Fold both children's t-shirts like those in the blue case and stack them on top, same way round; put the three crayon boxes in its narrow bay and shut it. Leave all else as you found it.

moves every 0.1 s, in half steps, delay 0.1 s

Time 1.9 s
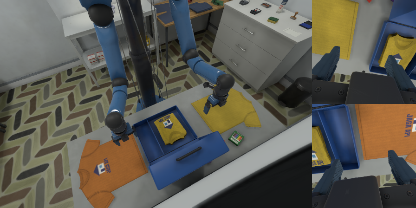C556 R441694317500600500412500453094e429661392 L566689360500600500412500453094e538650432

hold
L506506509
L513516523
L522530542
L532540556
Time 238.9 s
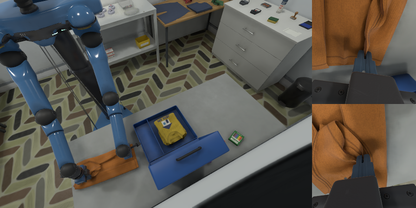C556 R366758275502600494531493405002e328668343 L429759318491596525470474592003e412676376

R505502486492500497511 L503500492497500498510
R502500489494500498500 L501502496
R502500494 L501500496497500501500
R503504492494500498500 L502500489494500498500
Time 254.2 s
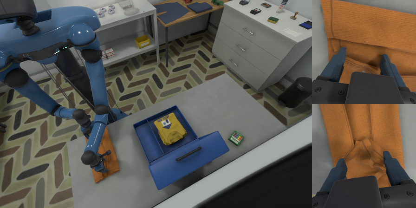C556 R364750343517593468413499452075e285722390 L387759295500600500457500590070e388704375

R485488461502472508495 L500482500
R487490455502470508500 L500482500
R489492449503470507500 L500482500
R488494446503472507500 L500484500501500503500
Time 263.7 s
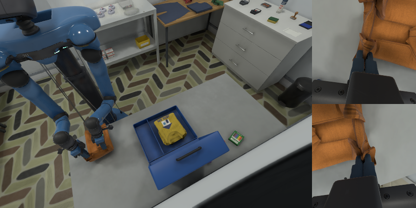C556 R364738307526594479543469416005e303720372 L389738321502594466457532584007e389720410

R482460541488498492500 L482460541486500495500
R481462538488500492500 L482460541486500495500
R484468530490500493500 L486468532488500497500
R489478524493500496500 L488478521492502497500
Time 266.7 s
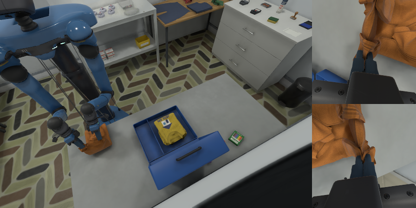C556 R359727318534589469541456420005e294720385 L384727332506588454459544579007e380721424

R514500476 L515500474498502499500 B485496502
R514498476498502499500 L514498473 B485497502
R515498474 L515498474 B484496502
R516500472 L517500475 B484496502
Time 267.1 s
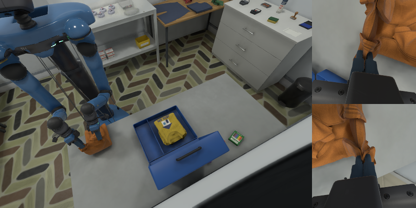C556 R359727318535588468541455420005e294719386 L384727331507588453459545579007e377720425

R516498472 L518500474500500500500 B484496502
R515498474500502500500 L516498472 B484496502
R515500474 L516498472 B483496502
R515500474 L515500474 B483496503
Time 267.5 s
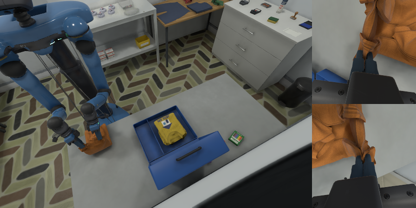C556 R359727319534588468541456420005e293718387 L384727332507588454459545579007e374718426

R515498474 L515498474500502500500 B484496503
R515498474 L517498475 B484496502
R515498474 L518500474 B484496502
R514500476500502500500 L515500474 B485496502
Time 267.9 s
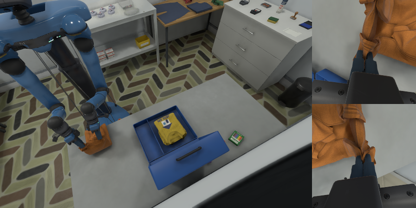C556 R359727319535588469541456421005e293716389 L384727332506588454459544580007e372716427

R514498476 L514498476 B486497502
R514498476 L514500476 B486497502
R513500477 L516500477 B486497502
R512500479 L515498478498502499500 B487497502
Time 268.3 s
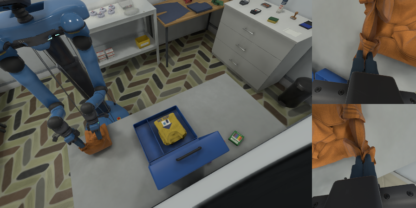C556 R359727319534589469541456420005e292713390 L384727332507588454458544579007e369714428

R512498479 L511498481 B488497501
R511498481 L511500481 B488497501
R510500482 L512500482 B489497502
R510498485 L511498483500500500500 B490497502
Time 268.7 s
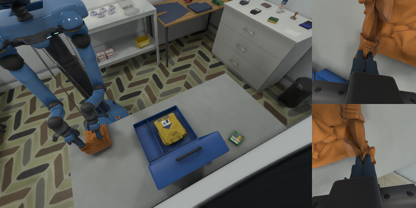C556 R359727319534589469542456420005e291711391 L384727333507588453459545579007e367713429

R509500487500502500500 L509498487 B491498501
R509500487 L509500487 B492498501
R508498488 L508498488 B493498501
R507498490 L507500490 B494498501
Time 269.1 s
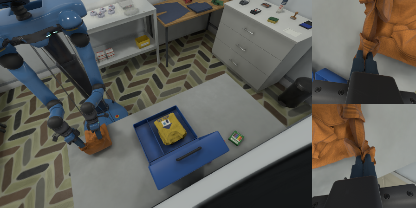C556 R359727320534589469541456420005e291709392 L384727333507588454458545579007e366711430

R503500492 L504500491 B495499500
R502500494 L504498493 B496499500
R503498495 B497500501
L501500498
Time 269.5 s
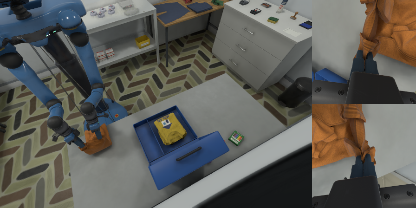C556 R358727320534589469541456420005e290708392 L384727333507588454458545579007e365710431

hold
hold
hold
hold
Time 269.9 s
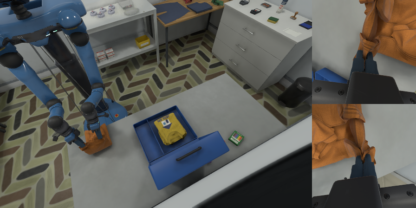C556 R359727320534589469541456420005e291708392 L384727333507588453458545579007e365710431

hold
hold
hold
R497506508498500499500 L497506508
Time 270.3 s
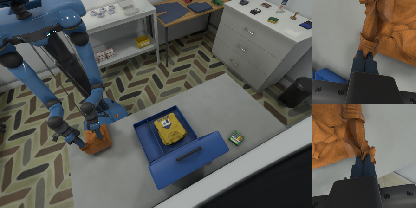C556 R359727320535589469541456420005e291708392 L384727333507588453458545579007e365710431

R492512516 L492512516498500499500
R486518527496502499500 L488518525497502498500
R484524535494502498500 L485522533495502497500
R484526538495502497500 L484526538494502498500
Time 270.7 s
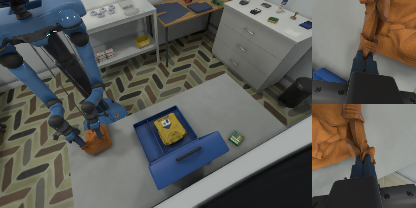C556 R357729323535588467541455421005e288711396 L383729336507588453459546579007e364712435

R484526538495502497500 L484528538494502498500
R483526536494500498500 L485528536
R484526535494500498500 L484528535497500498500
R484528535497502498500 L484526535495502497500
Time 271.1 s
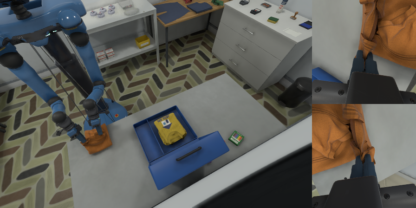C556 R354735331536586463539450423005e281716405 L379735344508586449461550577007e361717446

R484528535497502498500 L484528535495502497500
R485530536494500498500 L484530535497500498500
R484534535494500498500 L484534535497500498500
R484538535 L485536533497500498500
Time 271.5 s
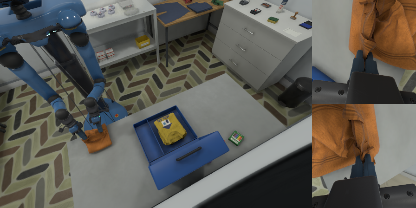C556 R350742339537584460538447424005e274720414 L375742352509584446462553576007e358721457

R484538535497500498500 L485538533494500498500
R484538535495500497500 L485538533
R485538533495500497500 L486538532497500498500
R488530525 L488530525497500498500
